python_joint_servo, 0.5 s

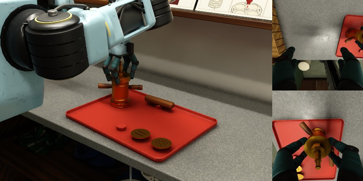R joints 98 3 -107 64 105 -78 63, 527 18 106, 1 1 -100, 100 -8 1, 50, tips 20 -33 130, 19 34 131, -19 32 131, -19 -33 130. L joints 109 52 -95 96 -78 98 -46, 487 249 235, 0 0 -100, 0 -100 0, 112, tips 19 66 131, 19 -66 131, -19 -66 131, -19 66 131. Torso joints 660. Camera -294 -685 502, 73 57 -38, 62 -79 2
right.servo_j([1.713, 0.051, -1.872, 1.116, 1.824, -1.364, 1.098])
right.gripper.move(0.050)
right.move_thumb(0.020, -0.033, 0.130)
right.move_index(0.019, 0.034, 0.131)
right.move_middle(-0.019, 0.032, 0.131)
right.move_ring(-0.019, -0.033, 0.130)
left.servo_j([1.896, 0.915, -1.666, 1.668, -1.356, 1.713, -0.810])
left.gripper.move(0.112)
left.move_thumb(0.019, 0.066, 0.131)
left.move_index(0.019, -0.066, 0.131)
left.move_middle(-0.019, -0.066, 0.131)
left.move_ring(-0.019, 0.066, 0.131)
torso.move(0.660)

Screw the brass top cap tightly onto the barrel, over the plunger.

right.servo_j([1.730, 0.027, -1.941, 1.101, 1.884, -1.321, 2.053])
right.gripper.move(0.036)
right.move_thumb(0.019, 0.004, 0.115)
right.move_index(0.019, -0.021, 0.100)
right.move_middle(-0.019, -0.020, 0.102)
right.move_ring(-0.019, 0.020, 0.101)
left.servo_j([1.896, 0.907, -1.666, 1.655, -1.355, 1.716, -0.816])
torso.move(0.658)
